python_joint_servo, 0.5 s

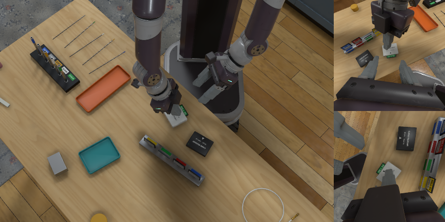R joints 6 40 62 58 53 27 -130, 459 -149 52, 10 36 -93, 97 -26 0, 0. L joints -25 19 84 59 124 29 3, 415 -74 109, 31 -58 -75, -95 -22 -22, 58. Torso joints 821. Camera 954 -170 1170, -41 -1 -91, -2 100 0
right.servo_j([0.107, 0.695, 1.079, 1.005, 0.929, 0.476, -2.274])
right.gripper.move(0.000)
left.servo_j([-0.435, 0.337, 1.463, 1.033, 2.171, 0.506, 0.051])
left.gripper.move(0.058)
torso.move(0.821)

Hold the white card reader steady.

right.servo_j([0.108, 0.696, 1.072, 1.012, 0.939, 0.475, -2.287])
left.servo_j([-0.468, 0.734, 1.428, 0.777, 2.439, 0.753, 0.166])
left.gripper.move(0.055)
torso.move(0.819)
